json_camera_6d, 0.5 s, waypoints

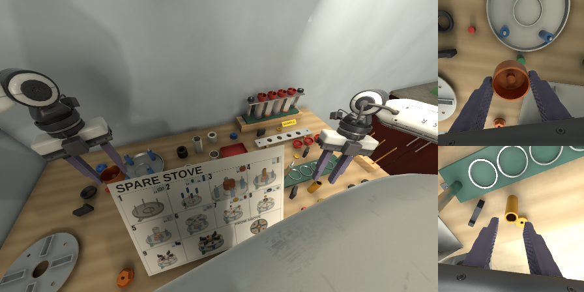R 361 110 503, -7 85 52, 98 17 -15, 40. L -325 83 440, 6 72 69, 84 -41 35, 57. Base. Head -24 49. Camera 1368, 0 -66 -75
{"right": {"position": [0.361, 0.110, 0.503], "rotation": [0.210, -0.495, 0.843, 0.975, 0.166, -0.146], "gripper": 0.040}, "left": {"position": [-0.325, 0.083, 0.440], "rotation": [-0.535, -0.557, 0.635, 0.842, -0.408, 0.352], "gripper": 0.057}, "base": [0.000, 0.000, 0.000], "head": [-0.418, 0.849]}

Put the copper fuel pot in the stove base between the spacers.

{"right": {"position": [0.361, 0.109, 0.503], "rotation": [0.210, -0.494, 0.844, 0.975, 0.166, -0.145], "gripper": 0.040}, "left": {"position": [-0.330, 0.024, 0.526], "rotation": [-0.528, -0.568, 0.631, 0.847, -0.400, 0.349], "gripper": 0.047}, "base": [0.000, 0.000, 0.000], "head": [-0.418, 0.849]}
